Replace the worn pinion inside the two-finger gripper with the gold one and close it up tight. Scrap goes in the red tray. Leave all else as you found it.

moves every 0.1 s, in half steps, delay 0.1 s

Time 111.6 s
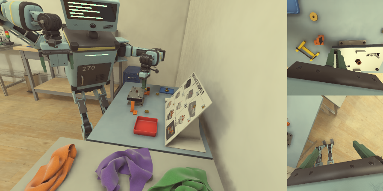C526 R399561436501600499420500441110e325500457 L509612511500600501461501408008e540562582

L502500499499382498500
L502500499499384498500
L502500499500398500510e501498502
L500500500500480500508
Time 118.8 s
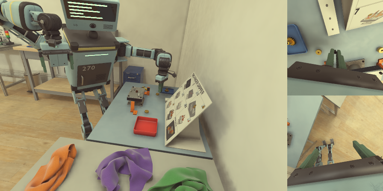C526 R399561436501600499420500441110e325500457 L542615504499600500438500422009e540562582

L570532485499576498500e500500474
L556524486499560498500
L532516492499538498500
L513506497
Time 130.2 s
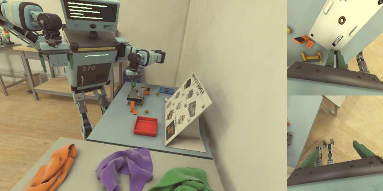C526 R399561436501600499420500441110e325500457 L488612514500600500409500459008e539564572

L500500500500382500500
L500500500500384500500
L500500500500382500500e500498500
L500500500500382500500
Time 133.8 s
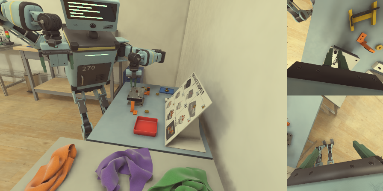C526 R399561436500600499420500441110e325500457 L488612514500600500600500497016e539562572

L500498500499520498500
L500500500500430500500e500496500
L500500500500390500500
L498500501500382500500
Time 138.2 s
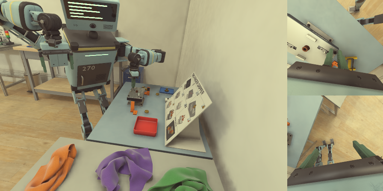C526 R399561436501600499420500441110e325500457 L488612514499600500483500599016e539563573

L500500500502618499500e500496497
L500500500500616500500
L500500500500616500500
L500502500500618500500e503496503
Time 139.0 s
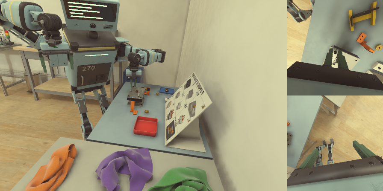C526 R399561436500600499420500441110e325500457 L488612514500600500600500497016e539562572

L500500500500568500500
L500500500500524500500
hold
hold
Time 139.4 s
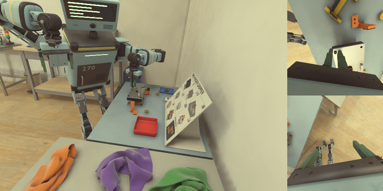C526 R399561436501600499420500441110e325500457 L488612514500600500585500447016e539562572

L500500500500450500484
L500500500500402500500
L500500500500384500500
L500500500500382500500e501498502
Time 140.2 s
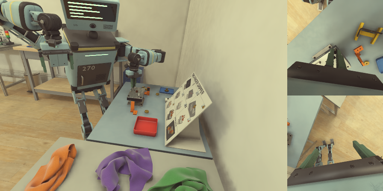C526 R399561436501600499420500441110e325500457 L489612514500600500577500563009e539563572

L498500501500382500500
L498500501500382500500
L498500501500382500500
L498500501500382500500e500498500
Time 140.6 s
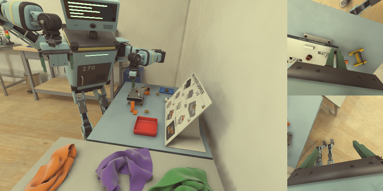C526 R399561436500600499420500441110e325500457 L489612514500600500500500600009e539563572

L500500500500384500500
L500500500500382500500
L500500500500382500500
L500500500500382500500e500498500
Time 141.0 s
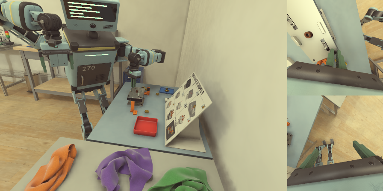C526 R399561436501600499420500441110e325500457 L489612514500600501423500563009e539563572

L500500500499382498500
L500500500499382498500
L500500500500382500500
L500500500500382500500e500498500
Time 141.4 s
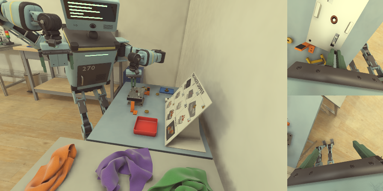C526 R399561436501600499420500441110e325500457 L488612514500600500402500480009e539563572

L500500500500382500500
L500500500500384500500
L500500500500384500500
L500500500500384500500e500498500
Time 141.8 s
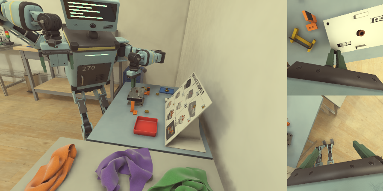C526 R399561436501600499420500441110e325500457 L488612514500600500454500411009e539564572

L500500500500382500500
L500500500499398498510
L500500500499480498507
L500500500500568500500
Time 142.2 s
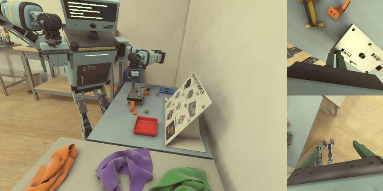C526 R399561436500600499420500441110e325500457 L488612514500600500535500406011e539564572

L500500500500610500500e501494502
L500500500500618500500
L500500500500618500500
L500500500500616500500
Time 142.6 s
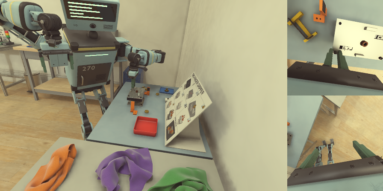C526 R399561436500600499420500441110e325500457 L488612514500600500480500402016e539564572

L500500500500616500500e500494500
L500500500502618499500
L500500500502618499500
L500500500500618500500
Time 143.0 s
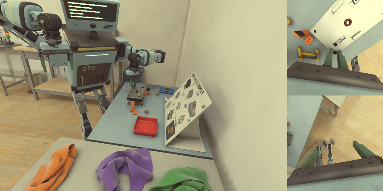C526 R399561436501600499420500441110e325500457 L488612514500600500407500463016e539563572

L500500500500618500500e501494502
L500500500500618500500
L500500500500618500500
L500500500500618500500
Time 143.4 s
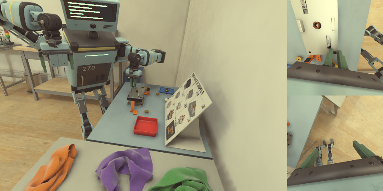C526 R399561436500600499420500441110e325500457 L488612514500600500413500549016e539563572

L500500500500618500500e500494500
L500500500502618499500
L500500500502618499500
L500500500500618500500
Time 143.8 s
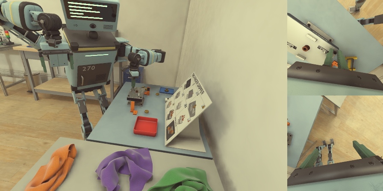C526 R399561436501600499420500441110e325500457 L488612514500600500483500598016e539562572

L500500500500618500500e501496502
L500500500500618500500
L500500500500618500500
L500500500500618500500e500496500
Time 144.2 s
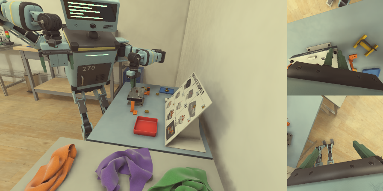C526 R399561436500600499420500441110e325500457 L488612514500600500566500576016e539562572

L500500500500618500500
L500500500500618500500
L500500500500616500500
L500500500500602500484e500496500
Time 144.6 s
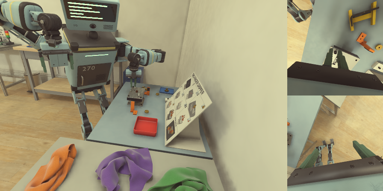C526 R399561436501600499420500441110e325500457 L488612514500600500600500497016e539562572

L500500500500520500500
L500500500500432500500
L500500500500390500500
L500500500498382501500e500498503
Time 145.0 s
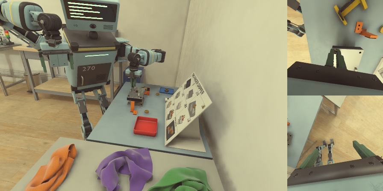C526 R399561436500600499420500441110e325500457 L489612514500600500598500480009e539562572

L498500501498382501500
L498500501500382500500
L498500501501382502500
L498500501500384500500e501498502
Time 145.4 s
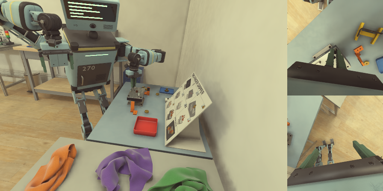C526 R399561436501600499420500441110e325500457 L489612514500600500577500564009e539563572

L498500501500384500500
L498500501500384500500
L498500501500380500500e500500497
L498500501498382501500
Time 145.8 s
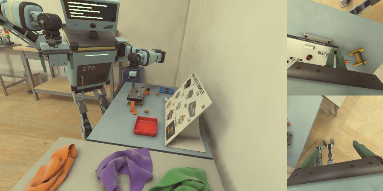C526 R399561436501600499420500441110e325500457 L489612514500600500500500600009e539563572

L498500501498382501500
L500500500500384500500
L499500498501384502500e500498500
L499500498500382500500
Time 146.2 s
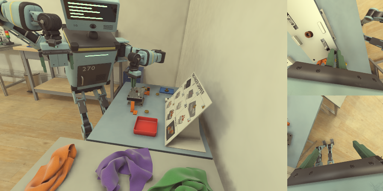C526 R399561436501600499420500441110e325500457 L489612514500600500430500571009e539564572

L500500500500382500500
L500500500498382501500
L500500500498382501500e500498503
L500500500500382500500
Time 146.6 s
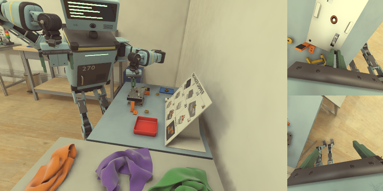C526 R399561436500600499420500441110e325500457 L488612514500600500402500480009e539564572

L500500500500382500500
L500500500500382500500
L500500500500382500500e501498502
L500500500500384500500
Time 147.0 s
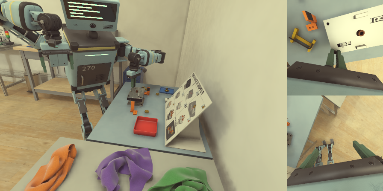C526 R399561436501600499420500441110e325500457 L488612514500600500454500411009e539564572

L500500500500382500500
L500500500500390500500
L500494500499432498500
L500490500499476498500
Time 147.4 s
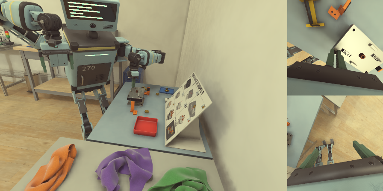C526 R399561436501600499420500441110e325500457 L488612514500600501528501404009e539565572

L500492500
hold
hold
hold
L502474499500514500500e503480500
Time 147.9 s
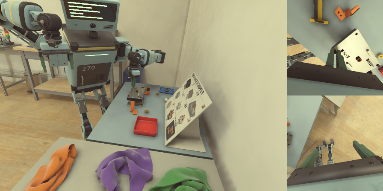C526 R399561436501600499420500441110e325500457 L488610514500600500547500412009e539564572

L510452497500530500500
L542458492500548500500
L574482487501560502500
L591502483501564502500
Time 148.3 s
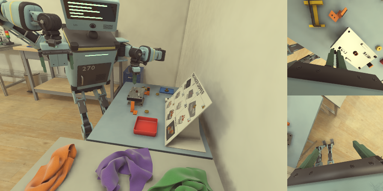C526 R399561436501600499420500441110e325500457 L492603513500600500527500404009e540560574

L596516482500562500500
L597520481499558498500
L597522481499558498500
L597522481499560498500e500500510
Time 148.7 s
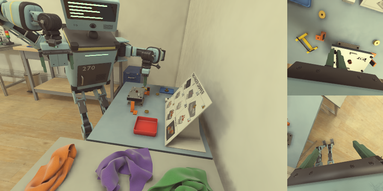C526 R399561436501600499420500441110e325500457 L513606509499600500482500402009e540561581

L597522481499560498500e501498507
L599522480499560498500
L597522481499558498500
L597522481499558498500
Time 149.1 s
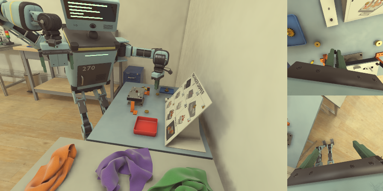C526 R399561436501600499420500441110e325500457 L532610506499600500446500416009e540562582

L596522479499560498500
L592524480500558497500
L586526482500556497500
L557532488499548498500
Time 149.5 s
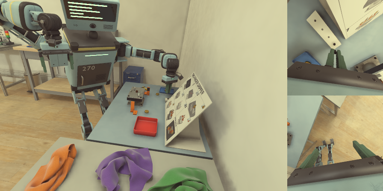C526 R399561436501600499420500441110e325500457 L556615501499600500412499452009e540564577

L528538493499536498500
L509526495499520498500
hold
hold
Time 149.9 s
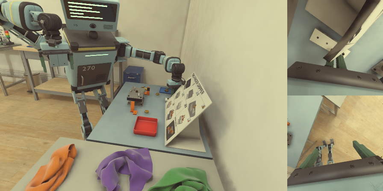C526 R399561436500600499420500441110e325500457 L564622500500600500403500476009e539566573

hold
hold
L500512500e500498500
L500524500e500502497
L500526500
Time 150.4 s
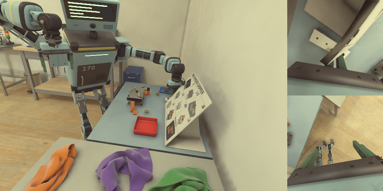C526 R399561436501600499420500441110e325500457 L564623499500600500403500477009e539566573

L500520500
L500510500
hold
hold
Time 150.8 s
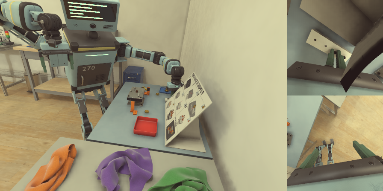C526 R399561436501600499420500441110e325500457 L564627499500600500403500477009e539567573

L500502500500500500510
L500502500500500500508
hold
hold
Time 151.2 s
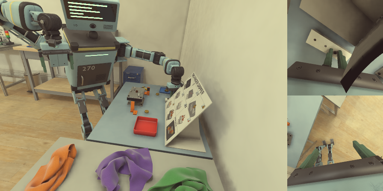C526 R399561436501600499420500441110e325500457 L564627499500600500403500477017e539567573

L500484500500506500500
L498458501500518500500
L488436497500540500500
L470428491502564499500
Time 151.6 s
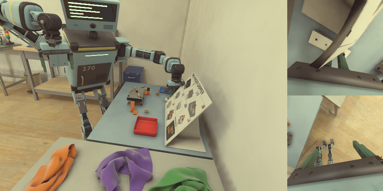C526 R399561436500600499420500441110e325500457 L564623499500600500401500483017e539566573

L445438483502578499503
L420460474500582500500e500480490
L405476471501580502500
L401482472501578502500
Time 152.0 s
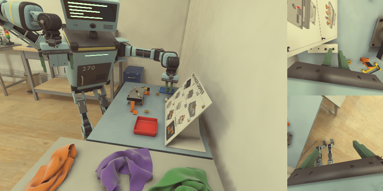C526 R399561436501600499420500441110e325500457 L550610495500600500410500544020e539561573

L399486471500576500500
L400486468500576500500
L401486469500576500500e490494459
L399486471501576502500e489488458
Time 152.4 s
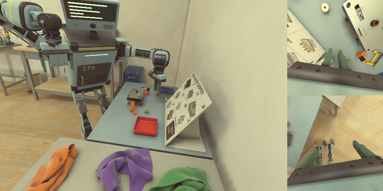C526 R399561436500600499420500441110e325500457 L528606488500600500449500586020e538560566

L402484471501576502500
L401484469500576500500
L401486469500574500500
L402486471500574500500
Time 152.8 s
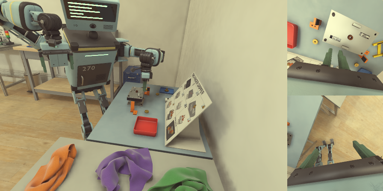C526 R399561436500600499420500441110e325500457 L506603482500600500505500600020e535558555

L405492471500578500500e470492440
L412504473500580500500e469496445
L434522481501572502500e476510460
L464540490501558502500e488522482
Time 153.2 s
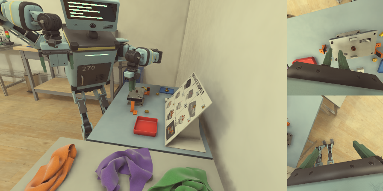C526 R399561436501600499420500441110e325499457 L488602477501600500554500584020e528557542

L489538496498536501500e497520497
L499518498498516501500
hold
hold
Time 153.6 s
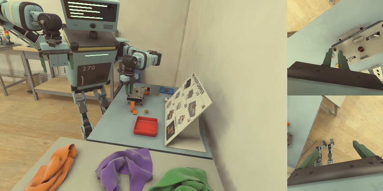C526 R399561436500600499420500440110e325500457 L483609475500600500577500564020e527561539

L500500500
L500508500
L497524500
L497526500500474500480
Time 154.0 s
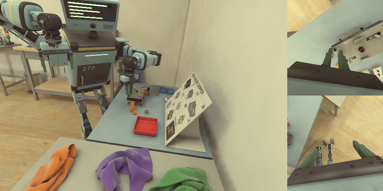C526 R399561436501600499420500441110e325500457 L483609475500600500576500565020e527561539

L498514501500430500500
L500502500500400500500
L500500500500390500500e500500500
L500500500500388500500
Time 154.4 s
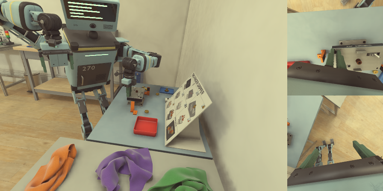C526 R399561436501600499420500441110e325500457 L483612475500600500532500595009e526564539

L500500500500386500500
L499500498500388500500
L499500498500388500500e499502498
L499500498500388500500
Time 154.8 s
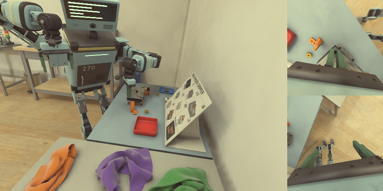C526 R399561436501600499420500441110e325500457 L483612475500600500450500587009e526565539

L499500498500388500500
L499500498500388500500
L499500498498388501500e500504500
L499500498498390501500
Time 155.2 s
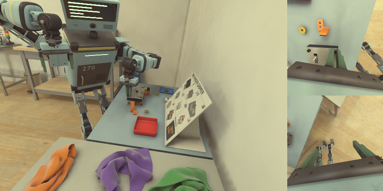C526 R399561436501600499420500441110e325500457 L483612475500600501405500530009e526566539

L499500498500390500500
L499500498500388500500
L499500498500388500500e500504500
L500500500500388500500
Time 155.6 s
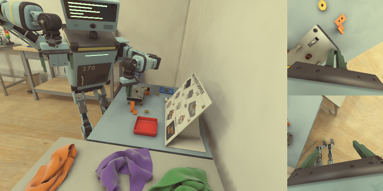C526 R399561436500600499420500441110e325500457 L483612475500600501414500449009e526568539

L502500499499388498500
L502500499499388498500
L502500499498386501500e500506503
L500500500498388501500
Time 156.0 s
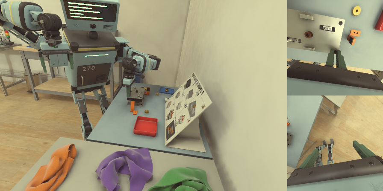C526 R399561436501600499420500441110e325500457 L483612475500600501491501400009e525569539

L500500500500388500500
L500500500500440500510
L500500500500532500507
L500500500500596500500e503486500
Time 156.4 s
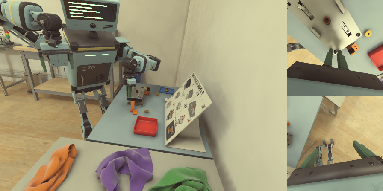C526 R399561436501600499420500441110e325500457 L483612475500600500545500410019e525571539

L500500500500616500500
L500500500499618498500
L500502500500618500500
L500500500500618500500e503488500
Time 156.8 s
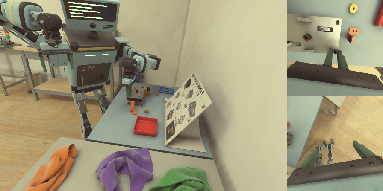C526 R399561436501600499420500441110e325500457 L483612475500600500472500404016e526569539

L500500500500618500500
L500500500500618500500
L500500500500618500500e500488497
L500500500500618500500
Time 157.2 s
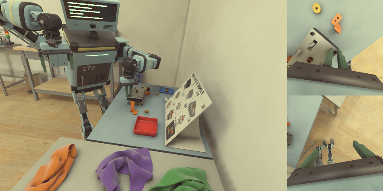C526 R399561436501600499420500441110e325500457 L483612475500600500404500472016e526567539

L500500500500618500500
L500500500500618500500
L500500500500618500500e500490500
L500500500500616500500
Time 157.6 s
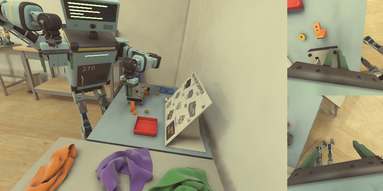C526 R399561436501600499420500441110e325500457 L483612475500600500412500547016e526566539

L500500500499616498500
L500502500500618500500
L500500500500618500500e500488497
L500500500500618500500
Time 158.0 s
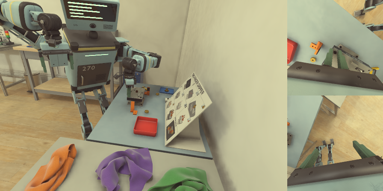C526 R399561436500600499420500441110e325500457 L483613475500600500492500600016e526565539

L500498500500616500500
L500498500500618500500
L500500500500618500500
L500502500500618500500e501492502
